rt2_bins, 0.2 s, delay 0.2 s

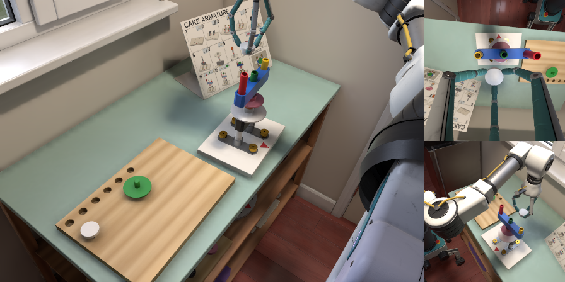R 517 -556 341, 0 1 -100, 42 91 1, 40, tips 0 -27 199, 22 13 199, -23 13 199. Base. Camera 86 277 830, 39 -62 -69, -81 -58 7

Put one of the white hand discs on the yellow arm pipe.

0 126 122 122 128 128 128 218 128 128 128 128 128 128 128 128 128 128 128 128
